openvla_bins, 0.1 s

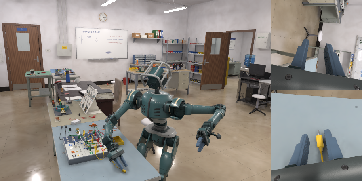R -80 506 1349, 57 75 -33, -65 16 -75, 30. L 382 347 1229, -53 51 -67, -38 -85 -35, 30. Base. Camera 846, 2 -97 -23

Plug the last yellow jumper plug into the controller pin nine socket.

127 132 129 128 131 129 69 128 128 128 128 128 128 69 128 128 128
